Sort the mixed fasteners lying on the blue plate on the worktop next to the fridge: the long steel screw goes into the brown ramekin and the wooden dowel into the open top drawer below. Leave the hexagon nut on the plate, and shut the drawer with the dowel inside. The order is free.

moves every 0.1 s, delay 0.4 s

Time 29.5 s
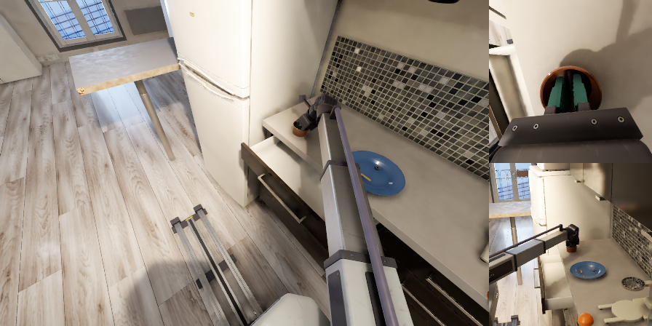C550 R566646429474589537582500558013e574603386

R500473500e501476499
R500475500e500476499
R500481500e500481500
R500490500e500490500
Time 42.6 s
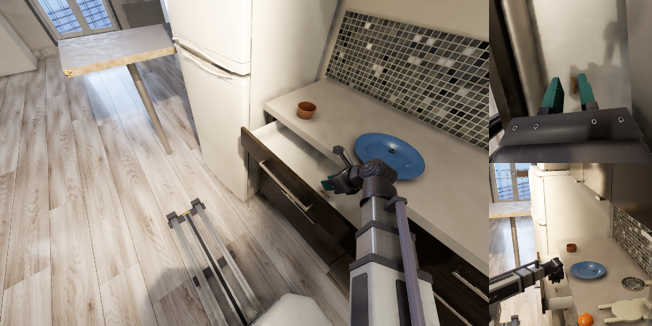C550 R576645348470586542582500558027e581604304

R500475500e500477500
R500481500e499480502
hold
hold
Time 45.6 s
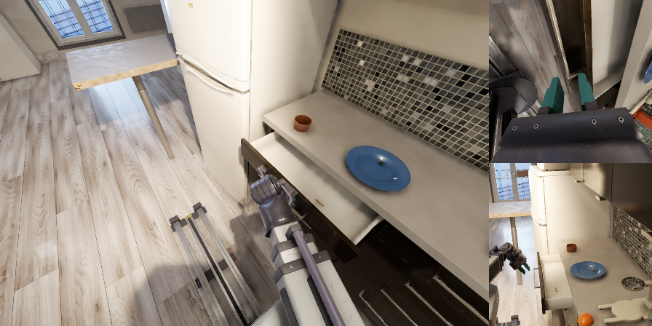C550 R536644329545584531569445548027e521603290

R500531500e502524501
R500530500e502524501
R500528500e501523500
R500528500e500523500
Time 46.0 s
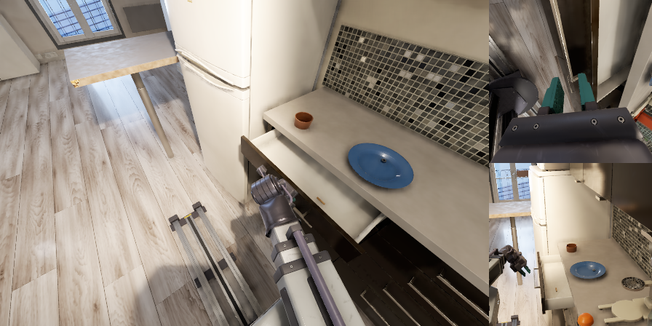C550 R536644329545584531569446548027e521602290

R500528500e501523500
R500526500e500523499
R500522500e499523498
R500514500e499516498
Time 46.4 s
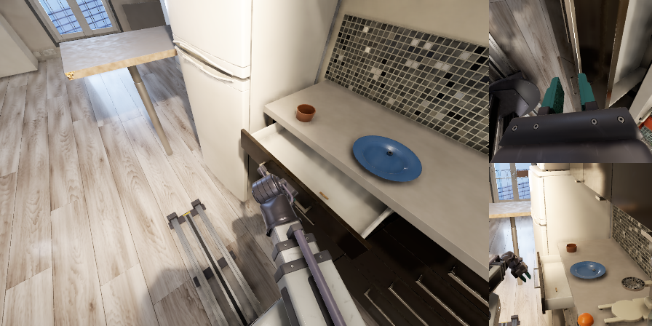C550 R536644329544585530569447548027e521602290

hold
hold
hold
hold
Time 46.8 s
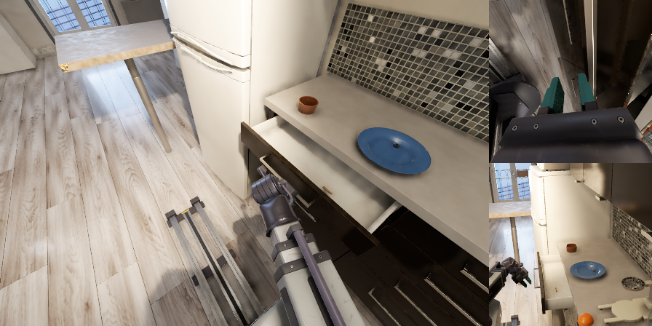C550 R536644329545584531569445548027e521602290

R505500504
R511500508
R516500511
R519500513
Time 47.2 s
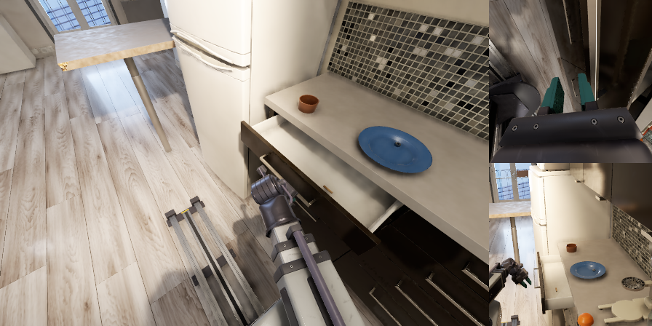C550 R536644329545584531569445548027e521603290

R527500518
R533500523
R536500526
R537500526
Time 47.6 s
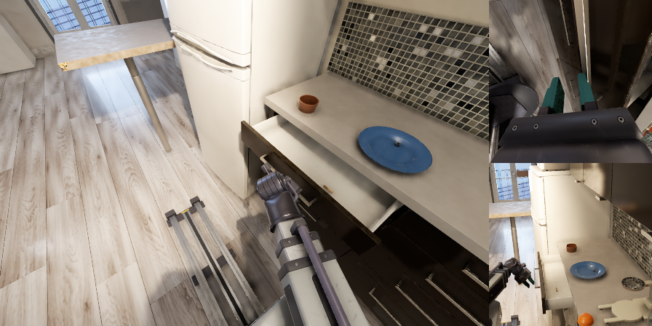C550 R541644332545584531569445548026e524603292

R537500526
R536500525
R536500525
R535500525
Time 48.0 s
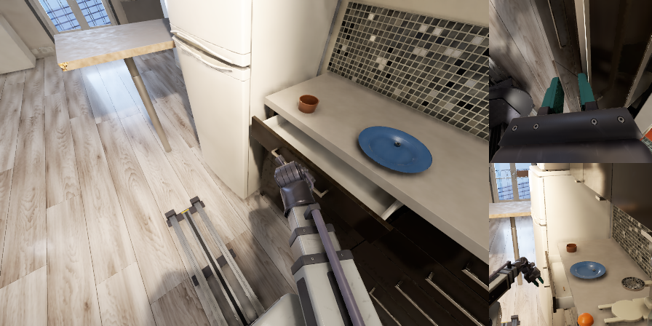C550 R554644342544584531569446548027e533603300

R530500521
R523500516
R517499512
R514499509
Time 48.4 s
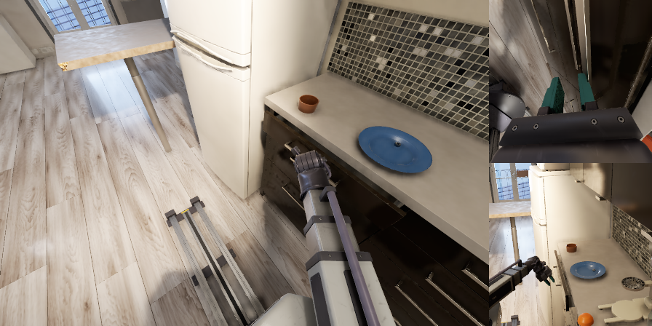C550 R569644352544584531569446548027e545603310

R510499506
R506500504
hold
R501500501
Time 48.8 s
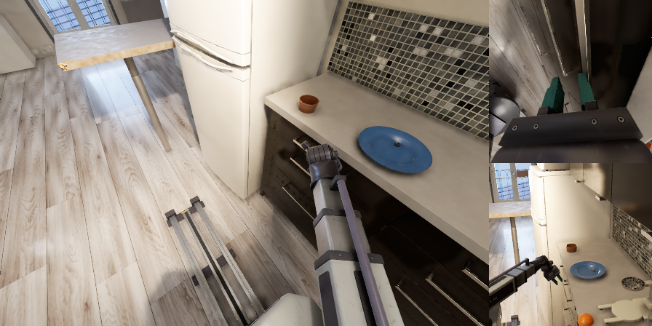C550 R578644358545584531569446548027e553603318

hold
hold
hold
hold
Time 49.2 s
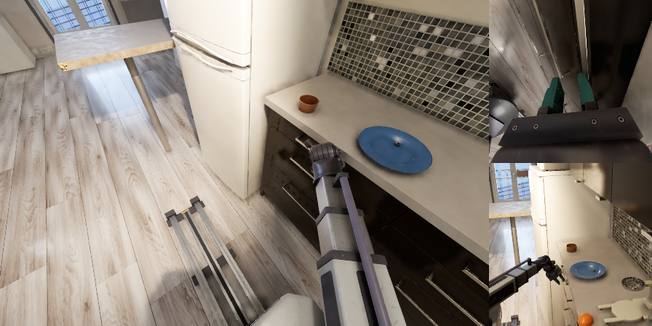C550 R580644360545584531569446548027e556603320

hold
hold
hold
R493500495
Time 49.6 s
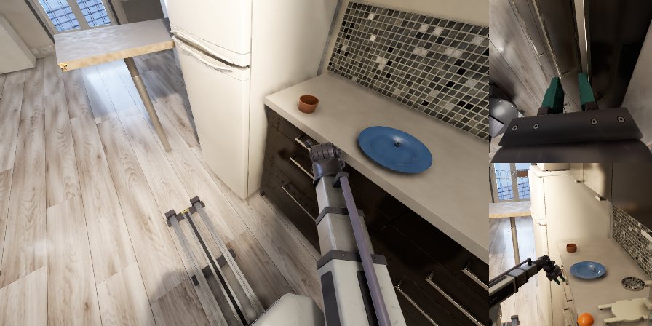C550 R580644360545584531569445548027e556603320

R486500490500500500540
R478500484500500500540
R473500481500500500540
R469500479500500500540
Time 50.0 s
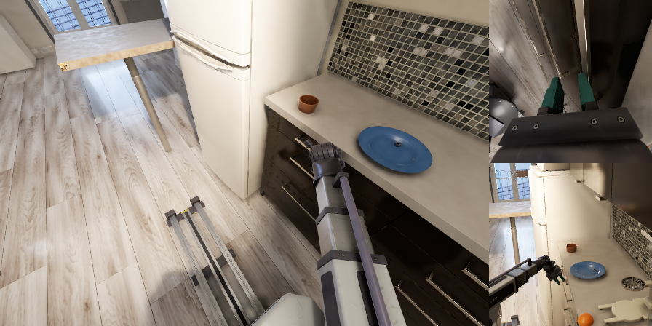C550 R580644360545584531569445548027e556603320

R470500480500500500540
R474500482500500500540
R478501484500500501540
R483501488500500501537
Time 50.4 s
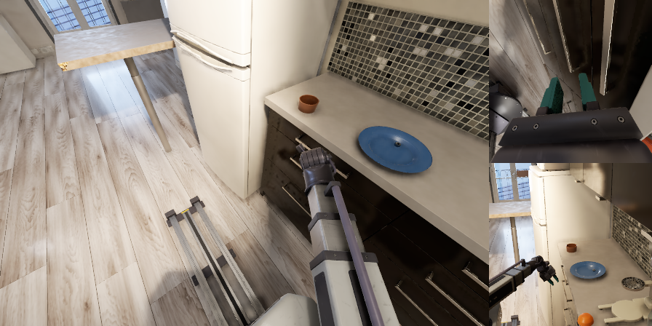C550 R570644353545584531569445548034e549603314

R488501492
R493500496
R498500498
hold
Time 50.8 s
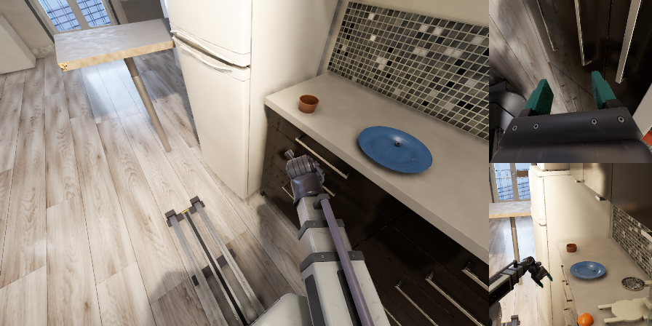C550 R560644346545584532569445548070e540603306

hold
hold
hold
hold
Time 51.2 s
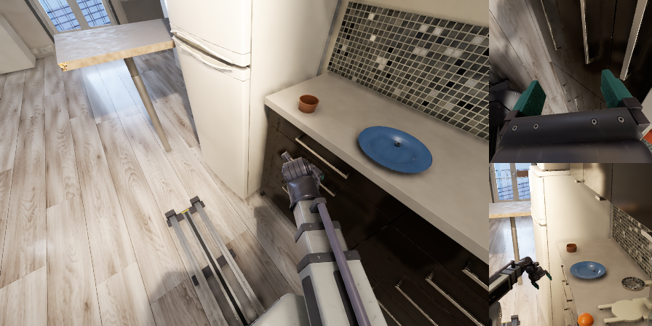C550 R558644344545584532569445548093e537603304

hold
hold
hold
hold
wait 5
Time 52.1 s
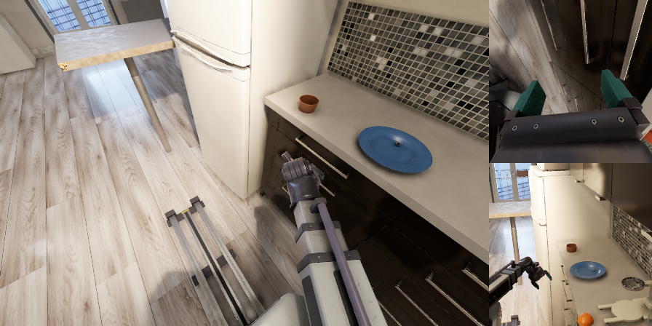C550 R558644344545584532569445548093e538603304

hold
hold
hold
hold
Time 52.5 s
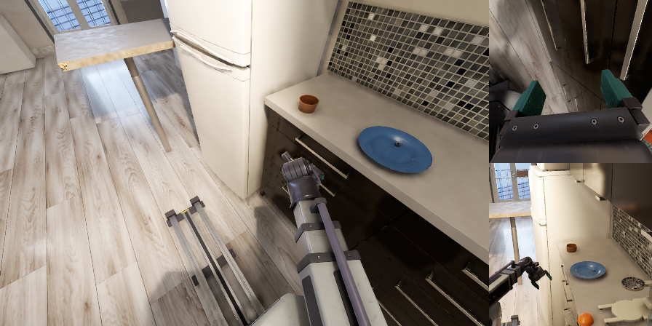C550 R558644344545584532569445548093e538603304

done
